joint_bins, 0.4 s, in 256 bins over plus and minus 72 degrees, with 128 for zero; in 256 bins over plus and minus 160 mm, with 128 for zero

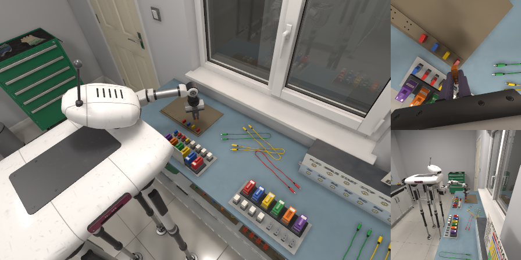R joints -78 101 88 115 79 87 -87, 660 150 140, 1 1 -100, 77 -64 0, 11. Torso joints 592. Base. Camera 6 -587 1127, 43 51 -75, 67 -73 -10

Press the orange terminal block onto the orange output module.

146 130 126 144 126 126 108 0 127 128 128 128
